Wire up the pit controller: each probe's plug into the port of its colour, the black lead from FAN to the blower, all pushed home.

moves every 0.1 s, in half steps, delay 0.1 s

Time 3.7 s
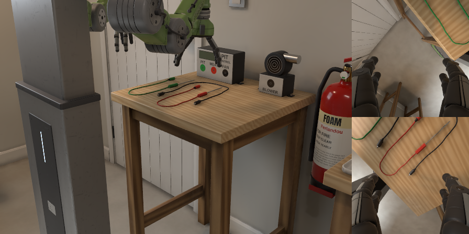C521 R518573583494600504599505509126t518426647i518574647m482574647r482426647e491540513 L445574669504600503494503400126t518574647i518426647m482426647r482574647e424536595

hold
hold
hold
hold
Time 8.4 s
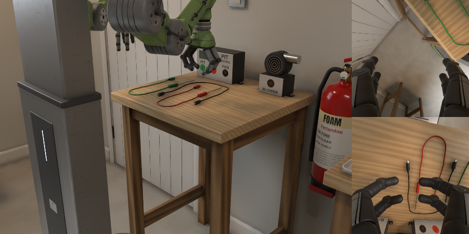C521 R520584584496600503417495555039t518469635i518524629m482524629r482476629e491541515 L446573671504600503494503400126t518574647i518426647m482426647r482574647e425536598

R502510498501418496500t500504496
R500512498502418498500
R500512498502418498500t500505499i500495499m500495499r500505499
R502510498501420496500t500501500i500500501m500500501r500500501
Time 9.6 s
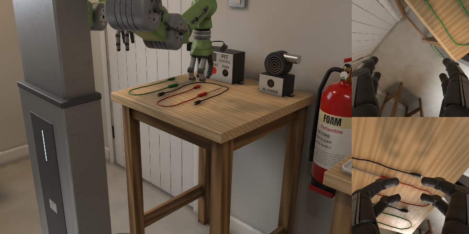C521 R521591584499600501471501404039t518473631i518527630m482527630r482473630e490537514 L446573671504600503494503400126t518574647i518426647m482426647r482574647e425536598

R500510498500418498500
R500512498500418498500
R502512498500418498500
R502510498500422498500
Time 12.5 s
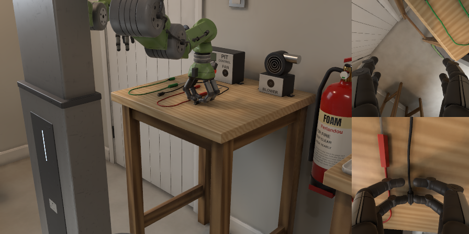C521 R521612584498600497579500438012t518484629i518512627m482512627r482488627e491544515 L446573671504600503494503400126t518574647i518426647m482426647r482574647e425536598

hold
Ri500503502m500501501r500499501
R497502496
Rt500503501i500499501m500498500r500502500
Rt500505501i500496501m500495500r500505500
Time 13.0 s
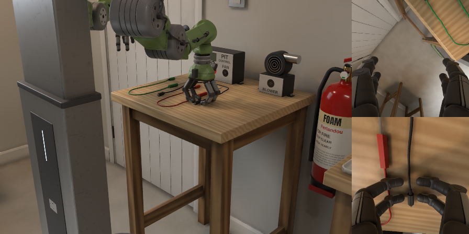C521 R521613584498600497579500438021t518481630i518518630m482520631r482480631e491544516 L446573671504600503494503400126t518574647i518426647m482426647r482574647e425536598

R499504496m500495500r500505500
Rt500503500i500496500m500495500r500505500
Rt500502501i500496501m500495500r500505500
Rt500502501i500496501m500495500r500505500
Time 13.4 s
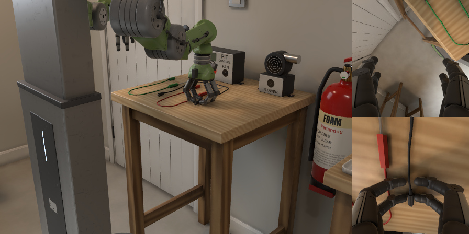C521 R521613584498600498579500438012t518486630i518514630m482514631r482486631e491544516 L446573671504600503494503400126t518574647i518426647m482426647r482574647e425536598

Rt500502501i500496501m500499500r500502500
Rt500503500i500495500m500500499r500500499
Rt500504500i500495500
Ri500495500
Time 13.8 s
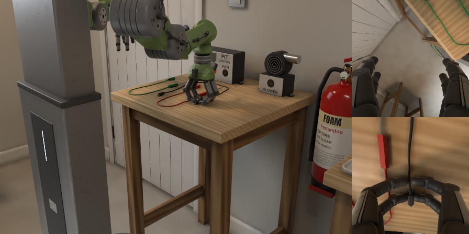C521 R521613584498600498579500438004t518489630i518509630m482514631r482487631e491544516 L446573671504600503494503400126t518574647i518426647m482426647r482574647e425536598

Rt500503501i500496501
Rt500503501i500496501
Rt500504500i500495500
Rt500504500
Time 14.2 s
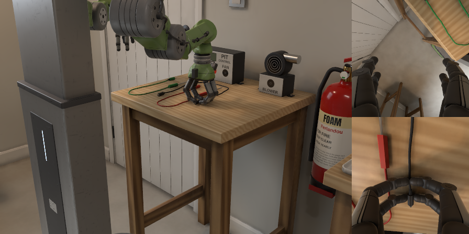C521 R521612584498600498579500438000t518492631i518507631m482514631r482487630e491544516 L446573671504600503494503400126t518574647i518426647m482426647r482574647e425536598

Rt500505496i500491495m500492496r500508496
Rt500514488i500478482m500477485r500522485
Rt500522480i500468468m500468472r500532472
Rt500524478i500466465m500467469r500533469
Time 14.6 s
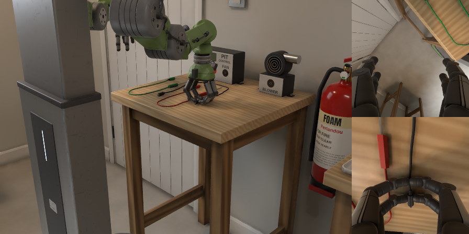C521 R521613584498600498579500438000t518493630i518506630m482511629r482489629e491544515 L446574671504600503494503400126t518574647i518426647m482426647r482574647e425536598

R497500496t500523480i500467467m500468471r500533472
R497492496502500500500
R499480496506500497500i500467468
R499464496m500467472e494504489
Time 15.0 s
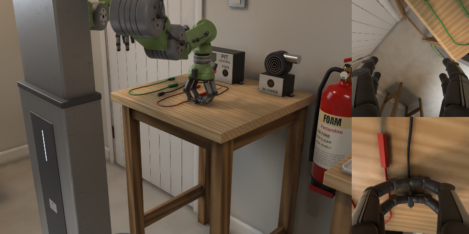C521 R521612584498600498579500438000t518494629i518505629m482511628r482490628e491544515 L446574671504600503494503400126t518574647i518426647m482426647r482574647e425536598

R502456498502506498500
R512456498504524497500i500467467
R522464497506544497500t500523480
R528474498510560497500
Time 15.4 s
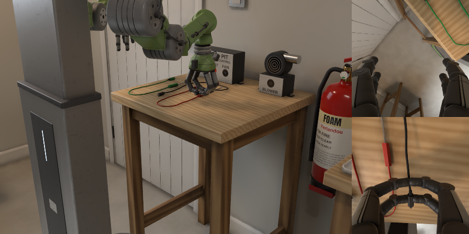C521 R523603584501600502570501429000t518494629i518505629m482511628r482489628e490544513 L446573671504600503494503400126t518574647i518426647m482426647r482574647e425536598

R532480500512570496500
R534482498512574496500
R534484498514576498500
R536486497514576500500
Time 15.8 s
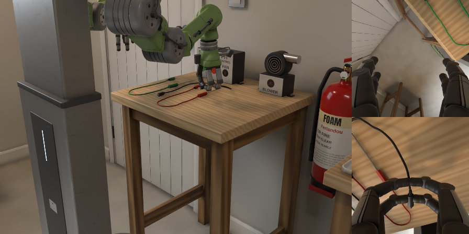C521 R530599584506599509525507403000t518494629i518505629m482511628r482489628e490546511 L446573671504600503494503400126t518574647i518426647m482426647r482574647e425536598

R536486499514574502500
R536488499515574504500
R536490499515574506500
R536492501513574508500
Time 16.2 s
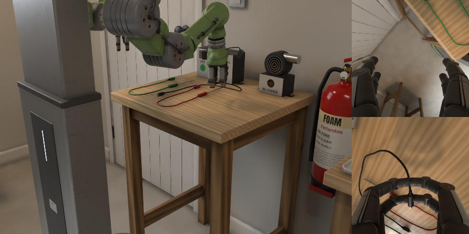C521 R538596585510598515469518407000t518494629i518505629m482511628r482489628e490549511 L446573671504600503494503400126t518574647i518426647m482426647r482574647e425536598

R541496503511574509500
R541498503510574511500
R541500505508574513500
R543504504506574513500
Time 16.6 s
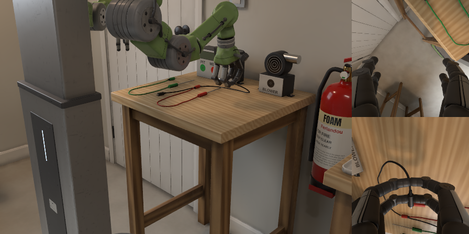C521 R547595585512598517423520439000t518494629i518505629m482511628r482490628e494551514 L446573671504600503494503400126t518574647i518426647m482426647r482574647e425536598

R545506506504576514500
R545508506502576514500
R545510508500574514500
R547512508498574514500
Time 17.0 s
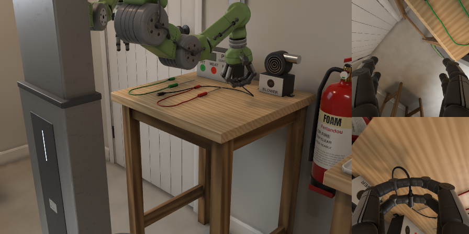C521 R557597587510599513401511492000t518494629i518505629m482511628r482490628e501552521 L446573671504600503494504400126t518574647i518426647m482426647r482574647e425536598

R547512508496574513500
R547512508495574511500
R546512510495572511500
R542512513497562508500
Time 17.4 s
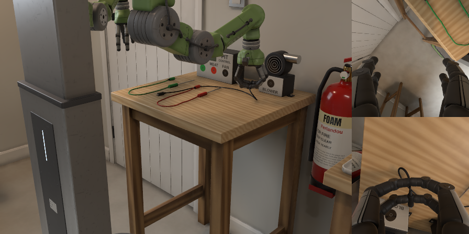C521 R568601589505600505411502546000t518494629i518505629m482511628r482490628e510550530 L446573671504600503494504400126t518574647i518426647m482426647r482574647e425536598

R536510513497552504500
R528510514498536502500
R520508513502520500500
R511504509502508500500
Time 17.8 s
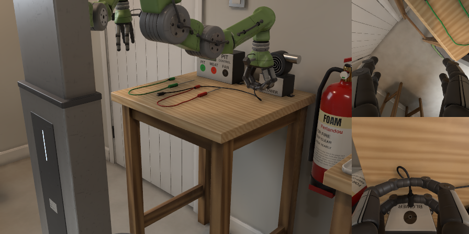C521 R575603593502600502431500573000t518494629i518505629m482511628r482490628e519548537 L446573671504600503494504400126t518574647i518426647m482426647r482574647e425536598

hold
hold
hold
hold
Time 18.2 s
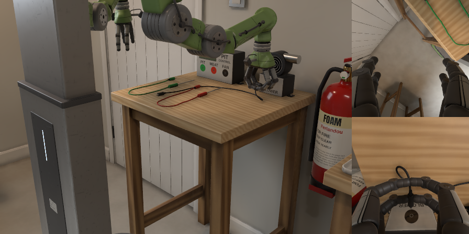C521 R576604593502600502433500574000t518494629i518505629m482511628r482490628e520548538 L446573671504600503494503400126t518574647i518426647m482426647r482574647e425536598

R504498503500500498500e503484506
R509498509e509482509
R514498512
R513500510
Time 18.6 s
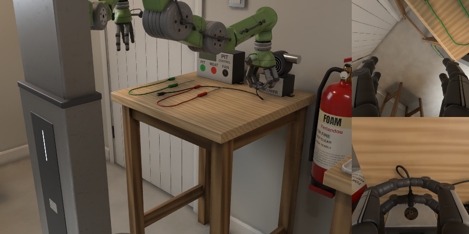C521 R578604595503600502433500574000t518494629i518505629m482511628r482490628e521545539 L446573671504600503494503400126t518574647i518426647m482426647r482574647e425535598

R513496510
R511498509
R509498509502500498500
R511496509
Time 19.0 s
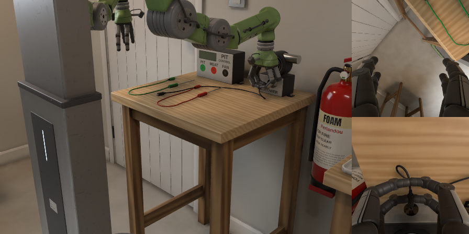C521 R581603598503600502433500574000t518494629i518505629m482511628r482490628e524543542 L446574671504600503494503400126t518574647i518426647m482426647r482574647e425536598

R511498509
R516494512
R516494514
R516494512
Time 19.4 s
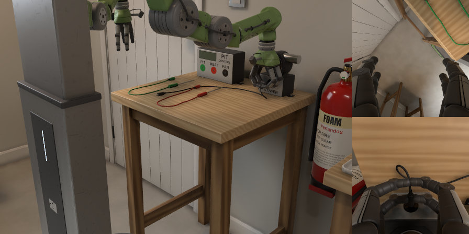C521 R582604599503600502433500574000t518494629i518505629m482511628r482490628e526542543 L445573670504600503494504400126t518574647i518426647m482426647r482574647e425536598

R513494508
R513494508
hold
hold
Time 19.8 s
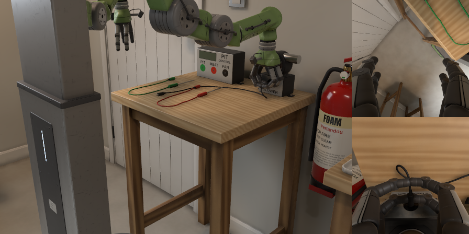C521 R583604600503600502433500574000t518494629i518505629m482511628r482490628e527541544 L445573670504600503494504400126t518574647i518426647m482426647r482574647e425536598

R509494505
R504496503
R500496500
R496496499
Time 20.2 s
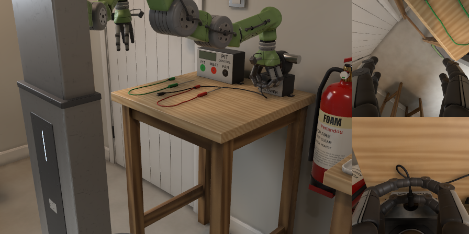C521 R583604600504600503433500574000t518494629i518505629m482511628r482489628e526542544 L446573670504600503494504400126t518574647i518426647m482426647r482574647e425536598

R496496499
hold
hold
Rt501520483i500470471m500470475r500530475 L501502496502508500500t500494500i500506500m500506500r500494500
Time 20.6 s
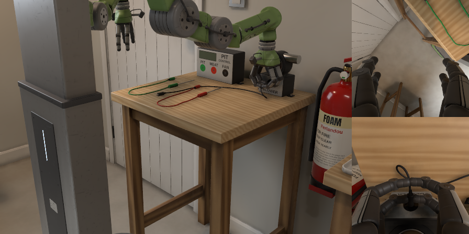C521 R583604600503600503433500574000t518494629i518505629m482511628r482489628e525542543 L446573671504600503494503400126t518574647i518426647m482426647r482574647e425536598

Rt501507493i500486487m500484489r500517489 L509506495504518499500t500489500i500511500m500511500r500489500
Rt500491500i500508499m500503500r500497500 L521512491508534499500t500489500i500512500m500512500r500488500
R498498498t500485502i500517501m500511502r500489502 L531516488512550498500t500491500i500511500m500511500r500489500
Rt500485502i500518501m500512501r500488501 L540522485514564500500t500494500i500511500m500511500r500489500
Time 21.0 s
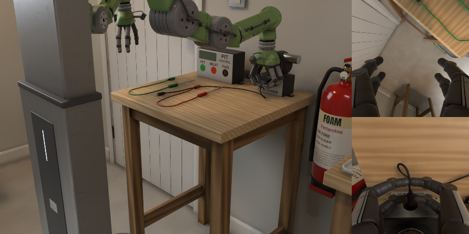C521 R582603600503600503433500574002t518489628i518507628m482512629r482487629e525542543 L449576670505600507475508403108t518563647i518438647m482438647r482562647e425538596

Rt500491501i500513502r500490501 L546526484516572502500t500495500i500511500m500511500r500489500
Rt500498500i500504501m500504501r500497501 L548528484519576504500t500495500i500511500m500511500r500489500
R497498496m500500501 L550528483519578506500t500493500i500511498m500511498r500489498
R495488495m500499500 L550528483517578508500t500492499i500511493m500511493r500489493
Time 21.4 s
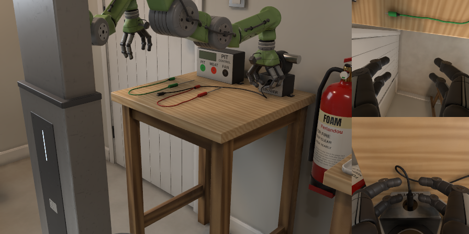C521 R582603600504600503433500574029t518478630i518522631m482523631r482477631e525542543 L460581667509598515429517432088t518555647i518451647m482451647r482549647e426548592

R490478489m500499500r500501500 L552530483515580510500t500491500i500512488m500512488r500488488
R485464482 L552530483512580513500t500491498i500512486m500512486r500488486
R482452472504500497500t500497500i500503500m500503500r500498500 L552530483508578515500t500491494i500511490m500511490r500489490
R486446455509500489500t500492500i500509500m500509500r500492500 L554528485502578518500t500491491i500504495m500504495r500496495
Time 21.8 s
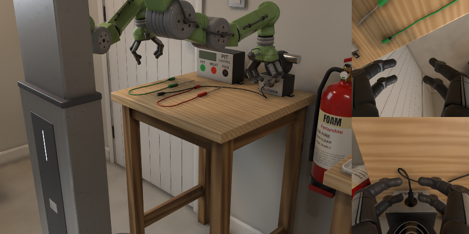C521 R580598597504600503433500574027t518478631i518522631m482522631r482478631e523543541 L471588663511598519402514486060t518544646i518468633m482468633r482532633e427555589

R492448439513500480500t500488504i500514505m500514505r500486505 L556528484498578518500t500491488i500503499m500503499r500497499
R496448428519500473500t500487509i500517512m500517512r500483512 L554530485492576519500t500489490i500502500m500502500r500498500
R500446421520500469500t500484514i500517514m500514513r500482514 L554530485488574518500t500491496i500505499m500505499r500495499
R502450423520500469500t500484511i500517510m500517510r500482510 L549524487486568514500t500490501i500519492m500519492r500481492
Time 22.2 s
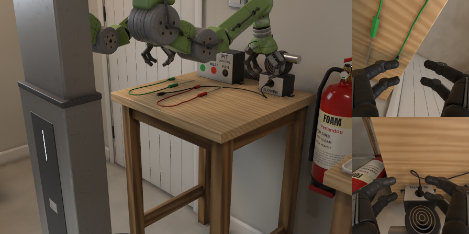C521 R579586584521597515433503574058t518464637i518539639m482538639r482462640e513549528 L484595660506599510410501543042t518530632i518472631m482472631r482528631e433556595

R501456431519500473500t500484506i500517505m500517505r500483505 L541520489487556512500t500505502i500499500m500499500r500501500
R499466450513500480500t500483502i500517501m500519502r500483501 L527514492491538507500t500503498i500495502m500495502r500505502
R500480470508500487500t500480500i500518500m500518500r500483500 L515508494494524503500t500498497i500493504m500493504r500507504
R500490486t500481500i500517500m500517500r500484500 L506504497498512500500t500497497i500496501m500496501r500504501
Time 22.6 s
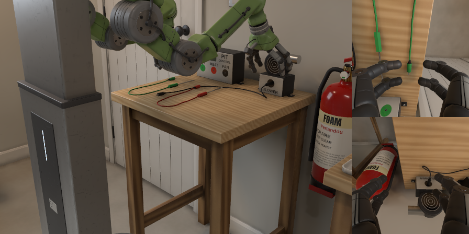C521 R580577572537589527434505575102t518442647i518560647m482560647r482440647e501554515 L491599658500600501431499573039t518530633i518475630m482475630r482525630e441553601

Rr500489500
hold
hold
hold
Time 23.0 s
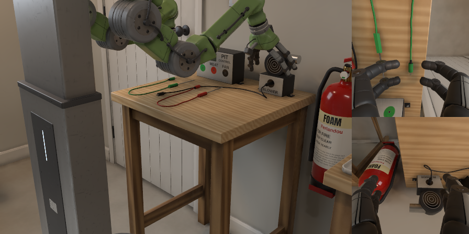C521 R580577571538588527434506575126t518426647i518574647m482574647r482426647e499555514 L492600658500600500434500575038t518527631i518473631m482473631r482527631e442553602

hold
hold
L497496496
hold
hold
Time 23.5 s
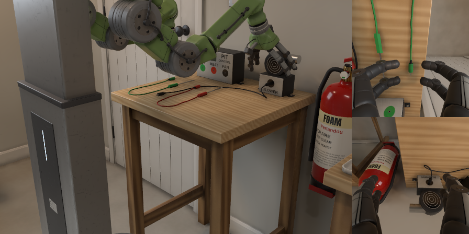C521 R580577571538588527434506575126t518426647i518574647m482574647r482426647e499555514 L492600658500600500434500575038t518527631i518473631m482473631r482527631e441553601

hold
L498512500t500494500i500505500m500505500r500495500
L498528500
L496540501i500505500m500505500r500495500
L496546501t500496498i500507497m500507497r500493497
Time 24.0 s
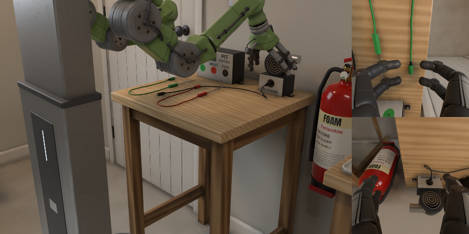C521 R580577571538588527434506575126t518426647i518574647m482574647r482426647e499555514 L492603658500600500434500575031t518523631i518476631m482476631r482524631e441555601

L496540499500498500500t500502500i500502500m500502500r500498500
L498528498t500499501i500502501m500502501r500498501
L498520498t500493497i500513495m500513495r500487495
L498516498t500499500i500500501m500500501r500500501
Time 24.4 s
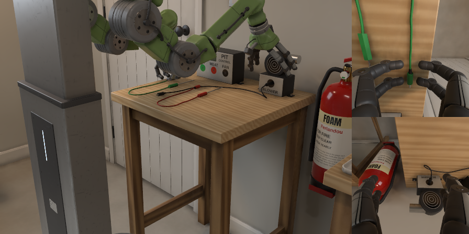C521 R580577571538588527434506575126t518426647i518574647m482574647r482426647e499555514 L491612658500600500433500574024t518521631i518480630m482480630r482520630e440558601

L498510498t500501501
Lt500503502r500507503
Lt500502502i500495502m500495502r500505502
Lt500502502m500495502r500504502
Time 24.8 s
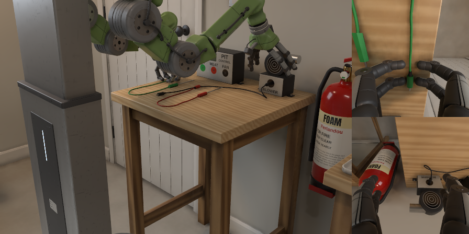C521 R580577571538588527434506575126t518426647i518574647m482574647r482426647e499555514 L491613658500600500433500575020t518518630i518483630m482482630r482518630e440558601

Lt500497501i500501501m500501501r500499501
Lt500495501i500504501m500504501r500496501
hold
L498506498t500496500i500504500m500505500r500495500
Li500505500m500505500r500495500
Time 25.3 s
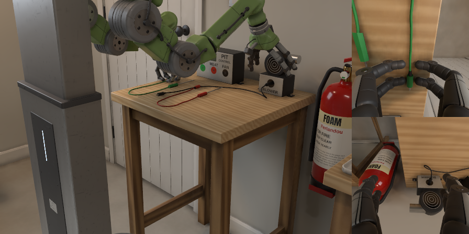C521 R580577571538588527434506575126t518426647i518574647m482574647r482426647e499555514 L491613658500600500433500575014t518514630i518484630m482484630r482516630e440558601

Lt500498500m500505500r500495500
Lt500498501i500504501m500502501r500498501
Lt500497500i500504500m500499500r500501500
Lt500497500i500504500
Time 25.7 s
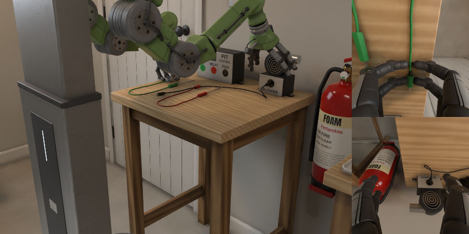C521 R580577571538588527434506575126t518426647i518574647m482574647r482426647e499555514 L491613658500600500433500575007t518512630i518489630m482487630r482513631e440558601

Lt500496500i500505500
hold
Lt500497501i500504501
Lt500497500i500505500
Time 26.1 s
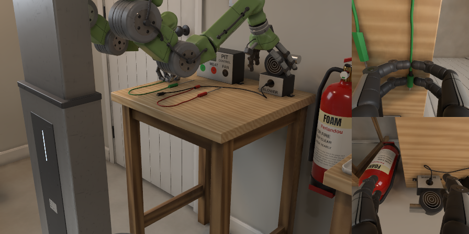C521 R580577571538588527434506575126t518426647i518574647m482574647r482426647e499555514 L491613658500600500433500575000t518508630i518492630m482486630r482514630e441558601

Lt500501500i500501500
Lt500491494i500515490m500515492r500485492
Lt500482486i500527478m500527480r500473480
L496504499t500476479i500533466m500533469r500467469
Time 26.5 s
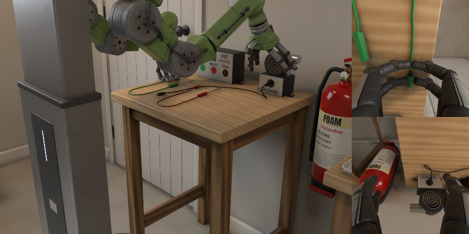C521 R580577571538588527434506575126t518426647i518574647m482574647r482426647e499555514 L492613658500600500433500574000t518508630i518493630m482488630r482512630e441558601

L496494499t500477480i500533468m500533471r500468471
L498482498r500468473
L500464498m500532473
L504456497
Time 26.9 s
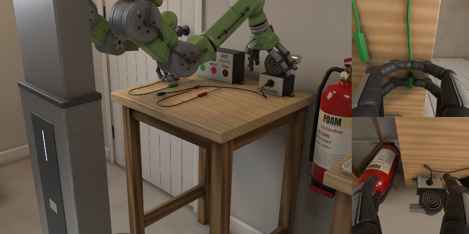C521 R580577571538588527434506575126t518426647i518574647m482574647r482426647e499555514 L491612658500600500433500574000t519505628i518495629m482490628r482511628e440557601

L526458497
L552468495
L576480494
L586490495
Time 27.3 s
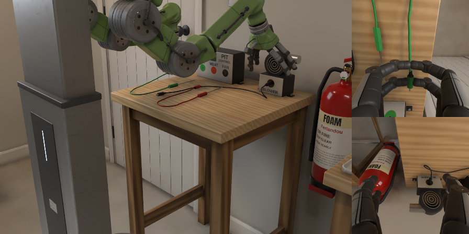C521 R580577571538588527434506575126t518426647i518574647m482574647r482426647e499555514 L497603658500600500433500574000t519505629i518495629m482490628r482511628e444554603

L577496500
L559500506500498498500
L538504511t500478481i500533468
L522506513
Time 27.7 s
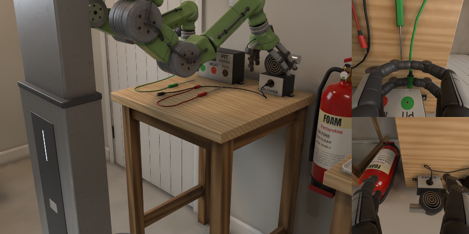C521 R580577571538588527434506575126t518426647i518574647m482574647r482426647e499555514 L514603658499600500433500574000t519505629i518495629m482490628r482511628e455548608

L507504509
L501500504
hold
hold
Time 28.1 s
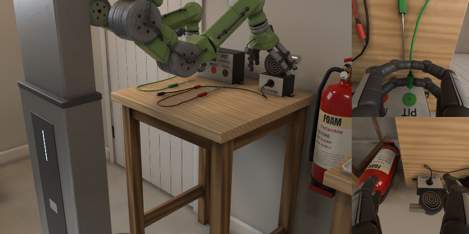C521 R580577571538588527434506575126t518426647i518574647m482574647r482426647e499555513 L517604660500600500433500574000t519505629i518495629m482490628r482511628e458547610

L504498501
L511496507500498500500
L513496510
L514498512
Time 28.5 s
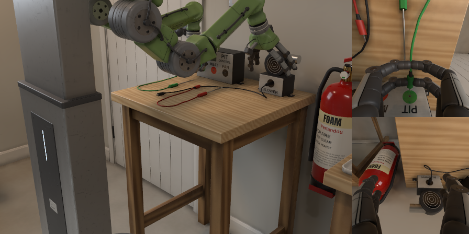C521 R580577571538588527434506575126t518426647i518574647m482574647r482426647e499555513 L518604661500600500432500573000t519505629i518495629m482490628r482511628e459546611

L511498511
L511498511
L511498511
L510496511
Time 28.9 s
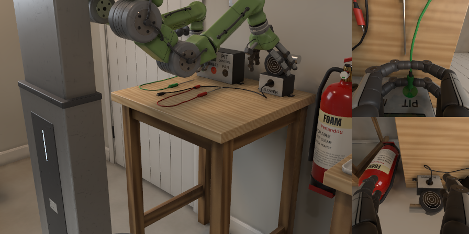C521 R580577571538588527434506575126t518426647i518574647m482574647r482426647e499555513 L521604664500600499432500573000t519505629i518495629m482490628r482511628e462544614

L511494511
L514496512
L516494514
L518494514
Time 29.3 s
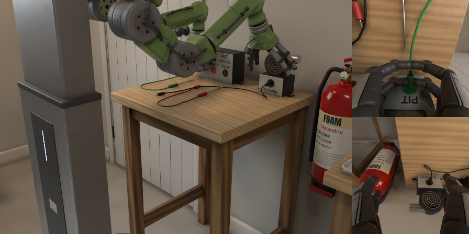C521 R579576571538588527434506575126t518426647i518574647m482574647r482426647e499555514 L523604666499600499432500573000t519505629i518495629m482490628r482511628e465542616

L513494510
L511494511
hold
hold
L507494505
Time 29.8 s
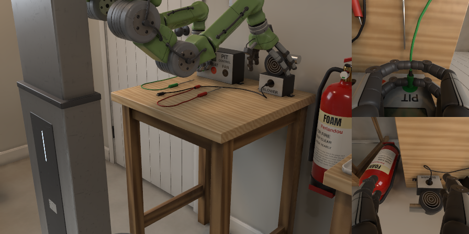C521 R579576571539588527434506575126t518426647i518574647m482574647r482426647e499555514 L524604666500600500432500573000t519505629i518495629m482490628r482511628e466541617

L504494501
L500496500
L497496496
L497496496
